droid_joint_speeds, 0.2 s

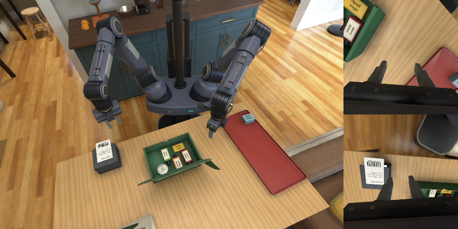R joints -12 10 -19 94 -17 76 -33, 414 -320 212, -2 0 -100, -49 87 1, 35. L joints 5 22 23 108 -31 62 88, 414 162 121, 0 0 -100, -80 60 0, 63. Torso joints 428. Base. Camera 915 -4 901, -62 -5 -78, 0 100 -6

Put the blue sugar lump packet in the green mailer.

[0.00, 0.00, 0.00, 0.00, 0.00, 0.00, 0.00, 0.68, 0.43, -0.64, -0.32, 0.60, 0.18, -0.34, 0.26, 0.42, 0.000, 0.000, 0.000, 0.00]
